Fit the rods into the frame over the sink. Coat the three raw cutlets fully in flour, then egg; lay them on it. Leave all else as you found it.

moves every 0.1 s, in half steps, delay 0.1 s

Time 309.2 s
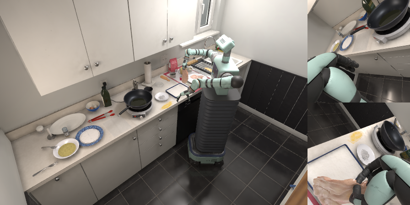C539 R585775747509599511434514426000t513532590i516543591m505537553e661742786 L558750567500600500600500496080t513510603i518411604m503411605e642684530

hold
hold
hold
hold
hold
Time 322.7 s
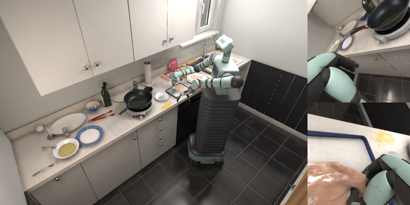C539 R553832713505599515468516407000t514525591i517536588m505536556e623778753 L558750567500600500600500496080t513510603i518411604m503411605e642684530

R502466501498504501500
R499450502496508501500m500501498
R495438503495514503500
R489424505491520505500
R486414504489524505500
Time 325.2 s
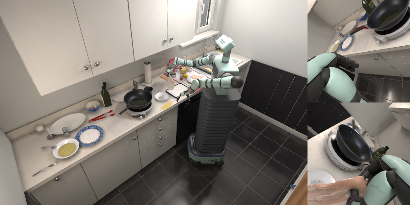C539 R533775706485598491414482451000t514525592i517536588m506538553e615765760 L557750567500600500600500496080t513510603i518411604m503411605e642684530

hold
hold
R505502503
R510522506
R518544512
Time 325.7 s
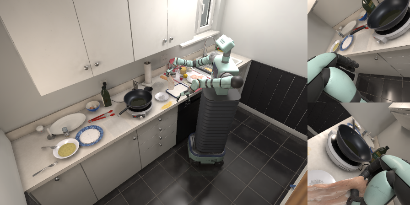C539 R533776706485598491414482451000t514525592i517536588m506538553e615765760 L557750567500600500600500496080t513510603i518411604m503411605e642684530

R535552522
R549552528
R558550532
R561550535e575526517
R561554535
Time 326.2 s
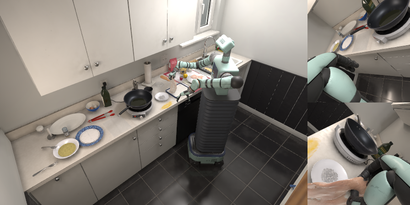C539 R543790712485598491414482451000t514525592i517536588m506538553e630772764 L557750567500600500600500496080t513510603i518411604m503411605e642684530

R558556532
R556558530
R553560529
R553562527
R553562527
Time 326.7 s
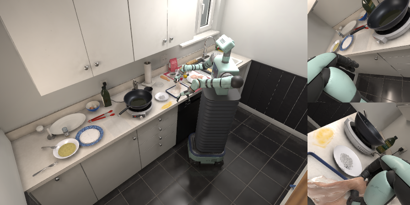C539 R559807721485598491415482451000t514525592i517536588m506538553e651777767 L557750567500600500600500496080t513510603i518411604m503411605e642684530

R551562528
R549560528e558506493
R544552523e547506491
R531538516e532500496
R517522510e516498500
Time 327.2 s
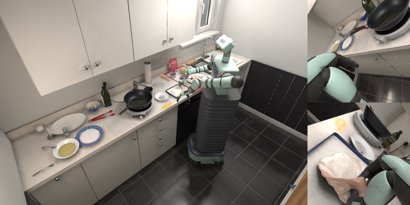C539 R573824728485598491415482451000t514525592i517536588m506538553e668778766 L558750567500600500600500496080t513510603i518411604m503411605e642684530

R507508504
hold
hold
R502498501i502493495
R507498502t501506496i500501499m500500502
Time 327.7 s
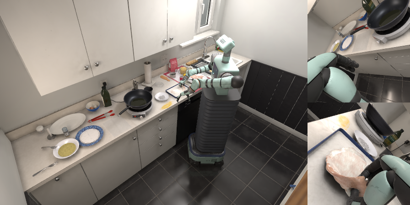C539 R575827729485598491414482451000t514525592i517536588m506537553e670778766 L558750567500600500600500496080t513510603i518411604m503411605e642684530

R507498504t499495500i497518504m500500504
R507498504t498488500i496526504m500499508
R509498504t498485499i496528502
R510498506t498489499m500500506
R513492509t500495499i499509499m499500505
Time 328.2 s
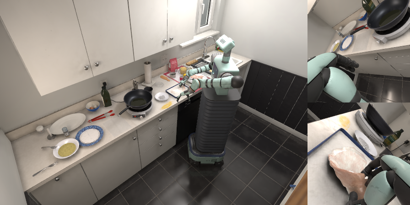C539 R577827730485598491414482451019t513516591i514559592m506536559e672777766 L558750567500600500600500496080t513510603i518411604m503411605e642684530

R517484510i500502500m499500505
R519474509
R512462507
R497442503503498497500m500501500
R477426500506496492500m501500498
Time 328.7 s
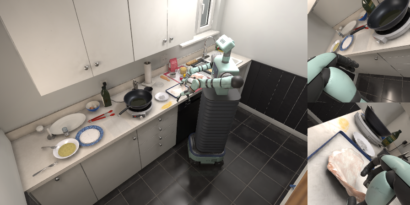C539 R581822733485598491414482451028t513511591i513568591m505536565e675772770 L558750567500600500600500496080t513510603i518411604m503411605e642684530

R458428497507494488500m501500497
R443440495510490483500
R445452494510490485500e407474517
R460462496508494490500
R479476498502496493500
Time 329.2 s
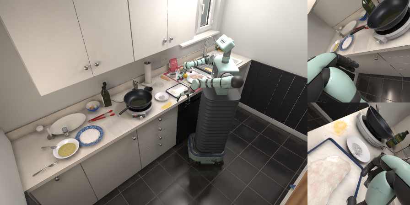C539 R570805732497600499417497445028t513511591i513568591m506537563e656763778 L557750567500600500600500496080t513510603i518411604m503411605e642684530

R494488500501498498500
hold
hold
R502498499
hold
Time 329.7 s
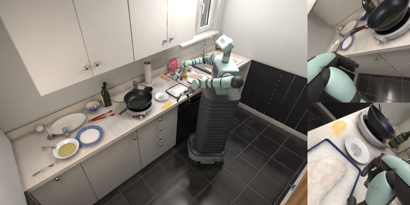C539 R567802732500600500418500443028t513511591i513568591m506537562e650761778 L558750567500600500600500496080t513510603i518411604m503411605e642684530

hold
hold
R493518481499498498500
R483538461501496498500
R477546454503496497500
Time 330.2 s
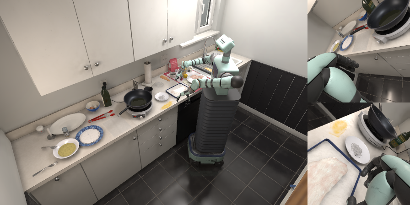C539 R566804730501600500418501443028t513511591i513568591m506537562e649763777 L558750567500600500600500496080t513510603i518411604m503411605e642684530

R474550451501496498500
R474552449501494498500
R476552449501494498500
R476550450502496499500
R479548454502496499500
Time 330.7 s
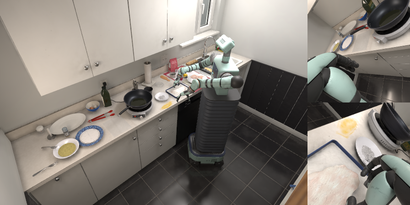C539 R559819717504600502421504439028t513511591i513568591m506537562e638774766 L557750567500600500600500496080t513510603i518411604m503411605e642684530

R485538467502496499500
R493528481e491518473
R497520490e499514482
R499518498500500500500e499510488
R502518499
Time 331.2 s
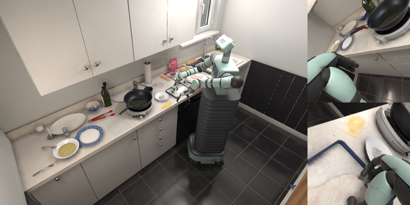C539 R554829709505600503423506437028t513511591i513568591m506537562e633780758 L557750566500600500600500496080t513510603i518411604m503411605e642684530

R502516501
R502508501
hold
hold
hold
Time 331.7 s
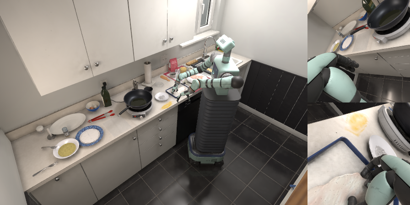C539 R554832708505600504423506437028t512511590i513567591m506537562e633781756 L558750566500600500600500496080t513510603i518411604m503411605e642684530

R503506503502500499500t501505500i500495500
R503508505501500498500
R505506505501500498500
R505506505503500497500i500496501
R503506505503500495500i500496501
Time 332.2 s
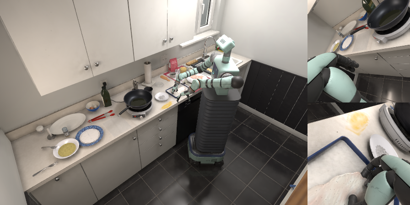C539 R555832709506600505423508437023t512514590i514563591m506537562e633781756 L558750566500600500600500496080t513510603i518411604m503411605e642684530

R503506505503500495500t501503501i500496501
R505506505505500495500i500496501
R505506505505500495500t501504501i500496501
R506506507503500495500t501504500i500496501
R506508507503500497500i500496501
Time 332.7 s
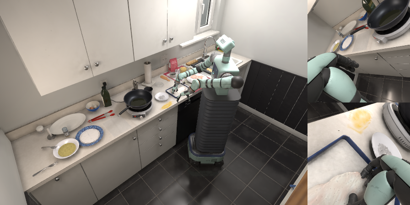C539 R555832709510599508423513437019t513516591i514559591m506537562e631780756 L558750566500600500600500496080t513510603i518411604m503411605e642684530

R506508507t501499500i501496501
R508506506i500496501
R508506508i500496500
Ri500495500
R508506508
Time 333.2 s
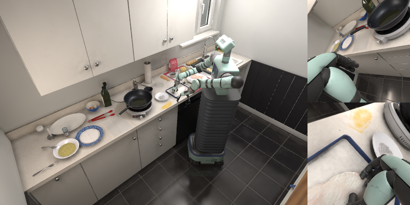C539 R555832709511599509424515437018t513516590i514556591m506536562e631780757 L557750566500600500600500496080t513510603i518411604m503411605e642684530

R508504508
Ri500496500
Ri500495500
hold
Ri500495500
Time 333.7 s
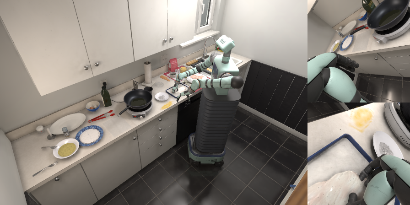C539 R556832710512599510424515437016t513516590i515552591m506536562e631779757 L557750566500600500600500496080t513510603i518411604m503411605e642684530

Ri501495500
hold
Ri501495500
Ri500495500
Ri500495500
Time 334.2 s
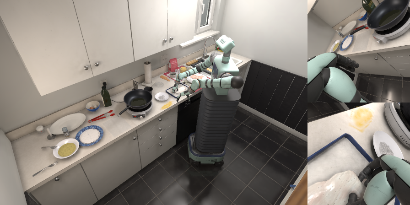C539 R556832710512599510424515437014t514516590i516548592m506536562e631779757 L557750566500600500600500496080t513510603i518411604m503411605e642684530

Ri500499500
Rt500506499i501496497m500500499
Rt501511498i502492495m500500497
Rt501514497i502488493
Rm500500497
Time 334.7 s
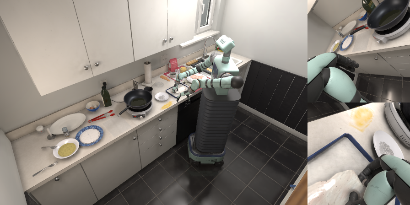C539 R556833710512599510424515437009t514519590i516545591m506536561e631779757 L557750566500600500600500496080t513510603i518411604m503411605e642684530

Rt501510497i501490495m500500497
Rt501510497i501491496
Rt501510496i501490495m500500497
Rt502511496i502489494
Rt502512495i503488493m500500497
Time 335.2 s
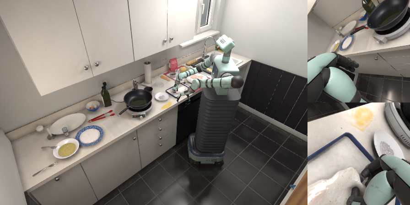C539 R556833710512599510424516437000t514526590i517540590m506537557e631779757 L558750567500600500600500496080t513510603i518411604m503411605e642684530

hold
Rt502513494i503489492m500500498
Rm500501498
hold
hold
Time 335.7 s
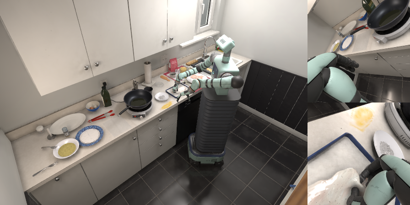C539 R556833710512599510424516437000t514526591i517539590m506537554e631779757 L558750567500600500600500496080t513510603i518411604m503411605e642684530

R497490497
R489474491
R481466484t502514493
R478466479
R489454489498504501500
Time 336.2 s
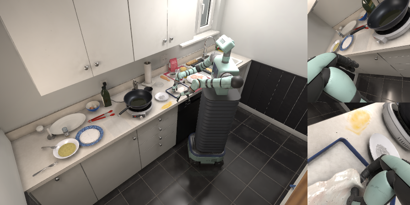C539 R554828708512599510424516437000t514526591i517539590m506538553e628778756 L557750567500600500600500496080t513510603i518411604m503411605e642684530

R505432505497508503500
R521416515497512505500
R529408521497512505500
R529406523497512503500e512468538
R527404522497514503500
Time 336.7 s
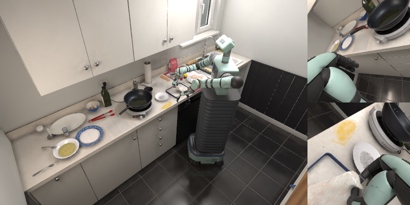C539 R555810709509599507419512443000t514526591i517538590m506538553e628772763 L557750567500600500600500496080t513510603i518411604m503411605e642684530

R522402513497514503500
R516400500497512503500
R511402487497512503500
R505404474497512503500e458454505
R501406465499512502500i502490493e445452494
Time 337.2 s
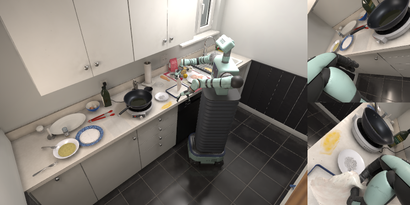C539 R560784711506600503412507454000t514526591i517538589m506538553e626760772 L557750567500600500600500496080t513510603i518411604m503411605e642684530

R500406461499512504500e442444491
R500406461497512505500e443438488
R498406463497512503500e445434488
R499406467497510503500
R500404471499508502500
